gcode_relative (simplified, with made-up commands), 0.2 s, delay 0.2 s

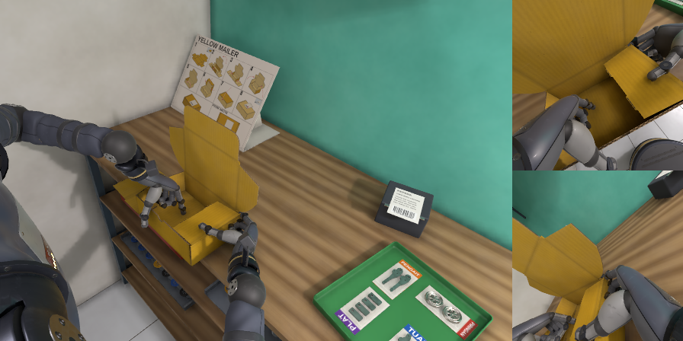R 475 61 887, -10 99 -12, 99 8 -12, 66, tips 21 -9 123, 15 100 125, 6 43 75, -10 41 67, -22 39 59. L 383 186 849, -24 -25 -94, -96 -8 26, 68, tips 16 8 122, 15 -106 124, 6 -44 74, -10 -40 66, -21 -39 60. Base. Camera 133 -424 1501, 53 59 -61, 77 -64 6

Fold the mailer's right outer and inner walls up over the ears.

T1 G91 G1 X0.0 Y0.0 Z0.0 A0.0 B0.0 C0.0 S50.0
T1 M100 (index) -0.1 1.0 -0.5
T2 G91 G1 X0.0 Y0.0 Z0.0 A0.0 B0.0 C0.0 S53.0
